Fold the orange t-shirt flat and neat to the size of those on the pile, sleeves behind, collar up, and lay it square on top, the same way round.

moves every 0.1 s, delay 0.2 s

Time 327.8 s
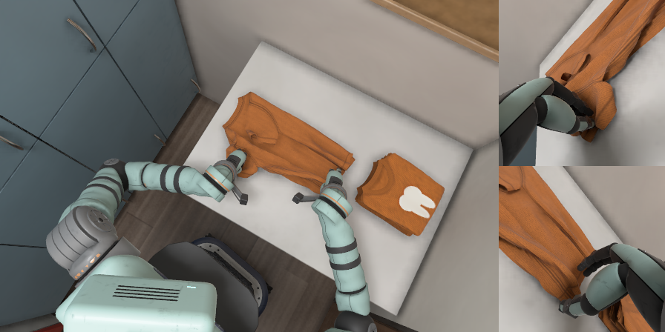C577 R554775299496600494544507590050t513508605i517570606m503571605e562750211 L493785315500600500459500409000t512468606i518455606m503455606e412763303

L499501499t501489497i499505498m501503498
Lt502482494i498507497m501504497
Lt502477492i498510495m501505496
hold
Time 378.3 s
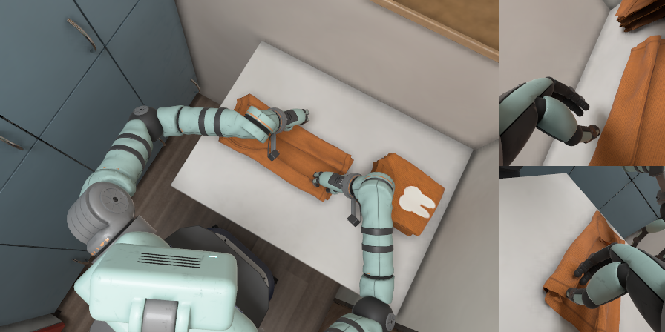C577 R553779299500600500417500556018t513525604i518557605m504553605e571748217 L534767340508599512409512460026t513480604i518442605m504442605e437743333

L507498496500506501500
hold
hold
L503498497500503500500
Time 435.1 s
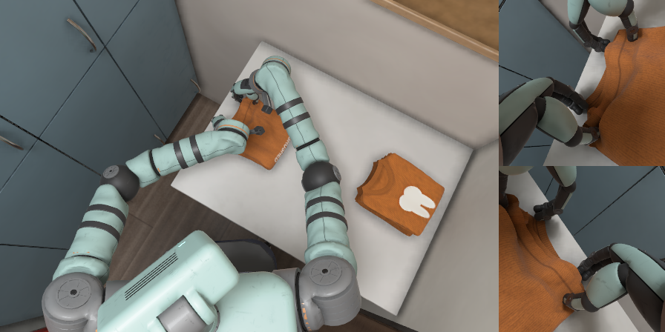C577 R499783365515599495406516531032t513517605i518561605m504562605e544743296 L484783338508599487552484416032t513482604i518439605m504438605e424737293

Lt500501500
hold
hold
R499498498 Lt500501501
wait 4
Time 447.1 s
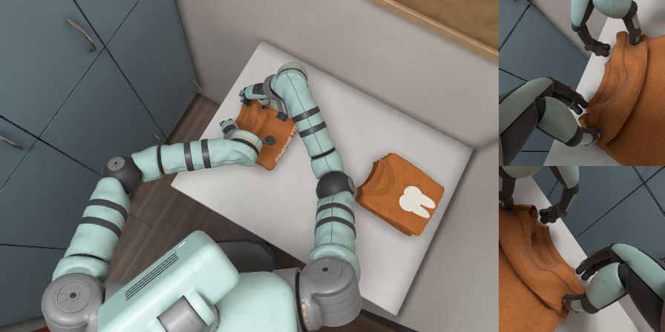C577 R506779360505600498405505530035t513515604i518563605m503562605e554748291 L490779334503600496550495413034t513484605i518437605m503437605e428730296

R499507499501500503500 L498507500502500501500
R499506499 L499506500502500501500
R499504499500500501500 L499504499502500501500
R499502499500500501500t500501500 L499502499
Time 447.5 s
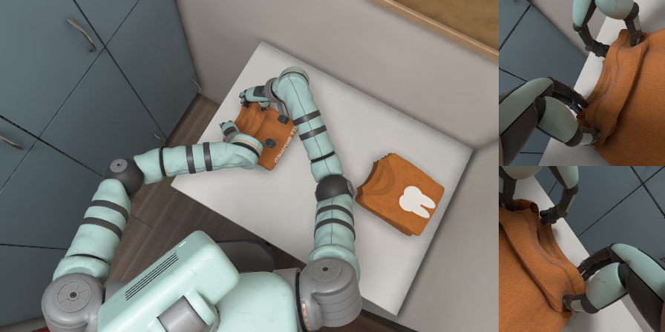C577 R505782360501600500405501530034t513516604i518563605m503562605e553750289 L489783335501600498550498413034t513484605i518437605m503437605e429732295

hold
hold
hold
Lt500501500
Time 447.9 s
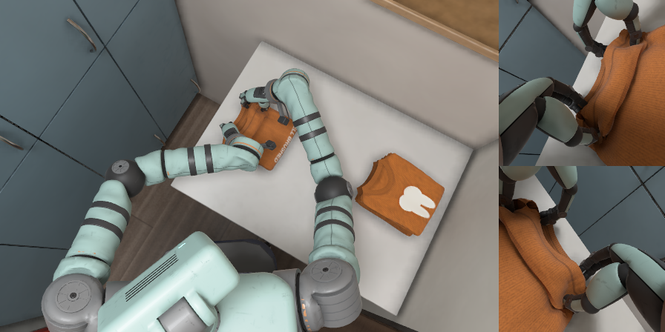C577 R505783360501600500405501530034t513516604i518563605m503562605e553750289 L489784335500600500550500413034t513484604i518437605m503437605e429732295

hold
Rt499502500
L499500499
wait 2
Rt500502500
R497500500t500502500 L498500500
R495500501t500502500 L495500501t500499500
R494500502t500502501 L494500502t500499500
R494500502 L494500502t499499500
R494500502 L493500502
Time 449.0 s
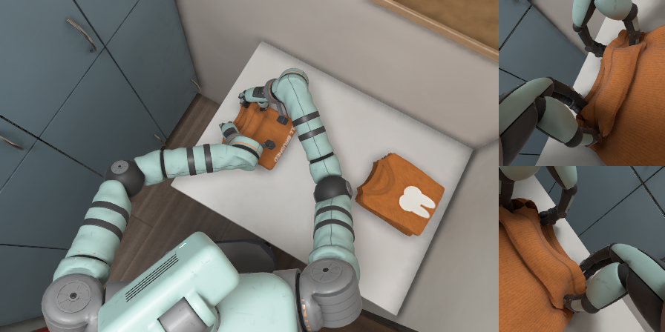C577 R504783361501600500405501530034t513516604i518563605m503562605e552750290 L488784335500600500550500413035t513485604i518437605m503437605e428732295

R495500502 L494500502
R496500501 L496500501t499498500
hold
Rt500503499
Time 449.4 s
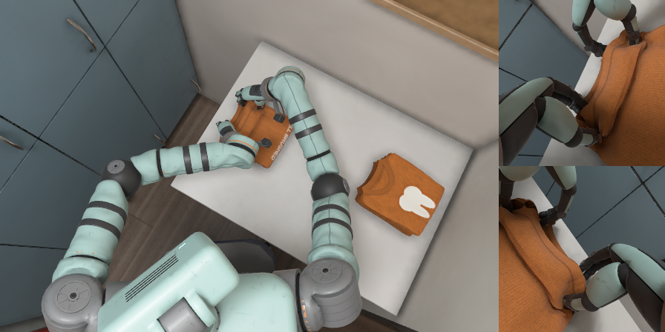C577 R502783362501600500405501530035t513515605i518563605m503562605e550749291 L486784337501600500550499413035t513485605i518437605m503437605e426732295

Lt499498500
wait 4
B501501500
Lt500498500 B501502500
Rt500501499 L498501500 B502503500
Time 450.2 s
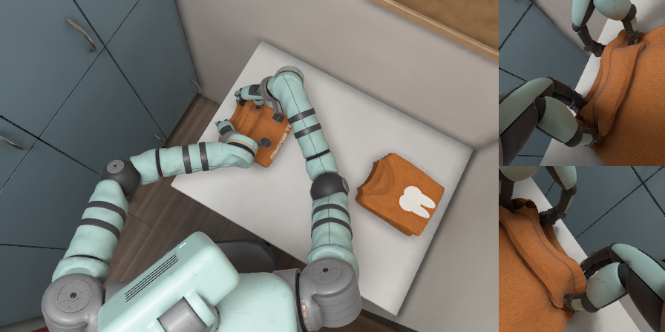C577 R502783362501600500405501530033t513517605i518563605m503562605e550749291 L486784337500600500550499413034t512484605i518437605m503437605e426732295

B503504500
B504505500
B504506500
Rt500500501 B504507500
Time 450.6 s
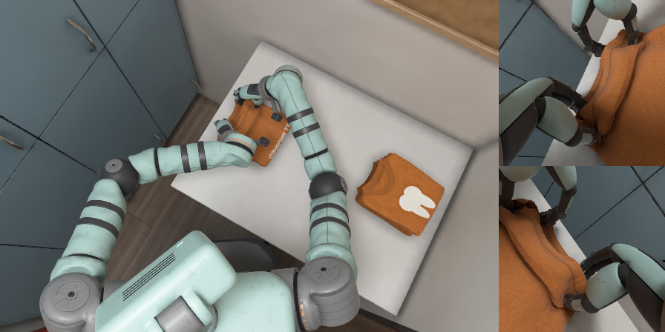C577 R500783363501600500405501530033t513517604i518563605m503562605e548749292 L485784338500600500550500413034t513484605i518437605m503437605e424732296

B505508500
B506508500
Rt500501500 B506508500
B505508500
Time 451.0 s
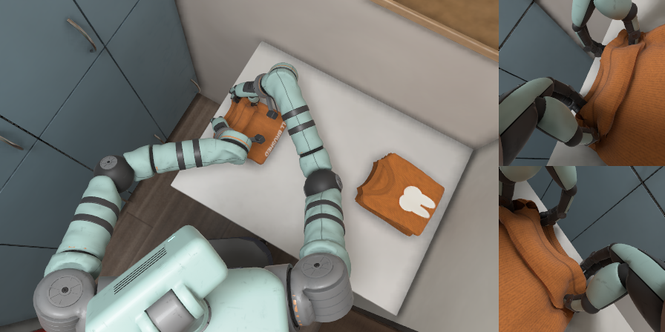C577 R497783365501600500405501530035t513515605i518563605m503562605e545749294 L481784340500600500550500413034t513483605i518437605m503437605e421732298

Rt500502500 B505508500
Lt499499499 B506508500
Rt500503500 B506508500
Lt499500500 B505508500
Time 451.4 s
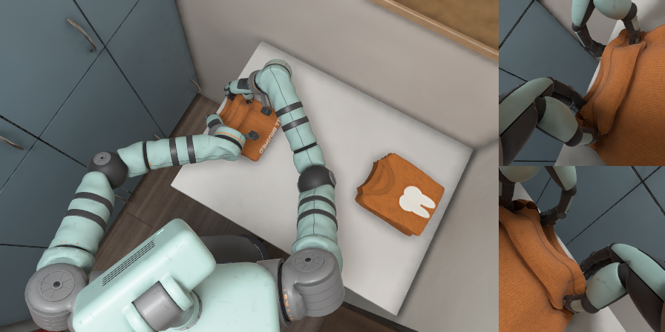C577 R493783367501600500405501530035t513515605i518563605m503562605e541749296 L478784342500600500550500413034t513483605i518437605m503437605e417732301

B504507500
B504506500
Lt500499500 B504505500
Lt500499500 B503505500
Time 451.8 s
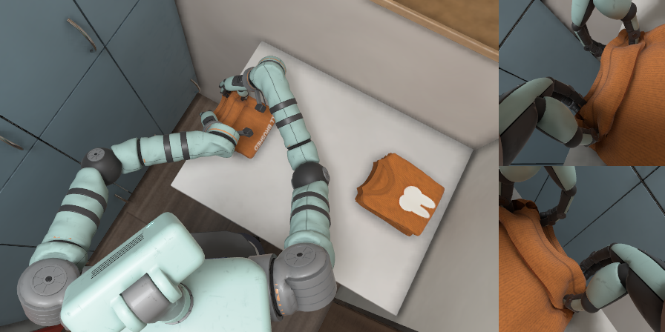C577 R490783369501600500405501530034t513516605i518563605m503562605e538749298 L474784344501600500550499413034t512484604i518437605m503437605e414732303

B502504500
hold
R500500499 Lt500499500 B501501500
B501501500
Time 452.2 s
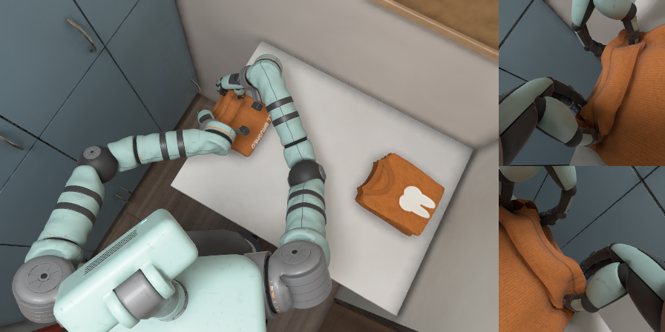C577 R488783370501600500405501530034t513516605i518563605m503562605e536749299 L472784345501600500550499413034t513484604i518437605m503437605e412732303

B502503500
Rt500502499 B504505500
B505506500
B504506500
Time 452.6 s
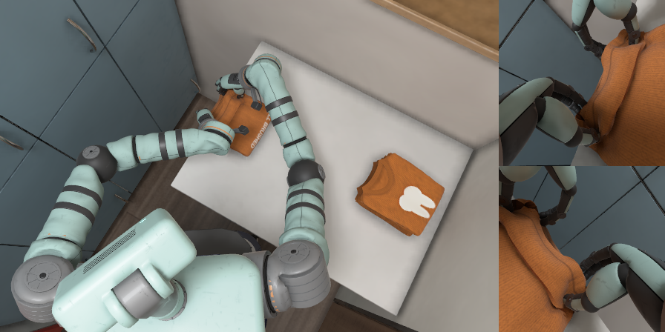C577 R487783371500600500405500530034t513516605i518563605m503562605e535749300 L472784345500600500550500413034t513484604i518437605m503437605e411732304

Lt500498500 B503505500
hold
Rt499501500
hold
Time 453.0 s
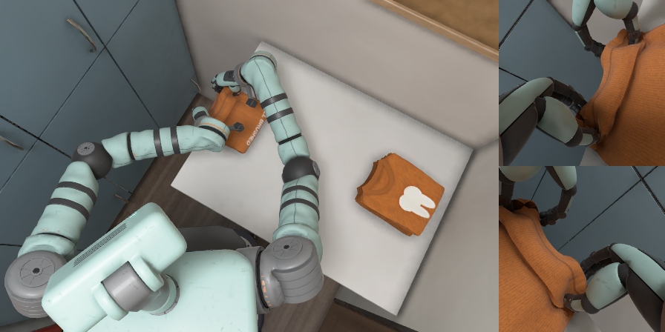C577 R484783373501600500405501530033t513517604i518563605m503562605e533749301 L468784347501600500550499413034t513484604i518437605m503437605e408732306

hold
Rt500500501
Rt500499501
Lt500501500
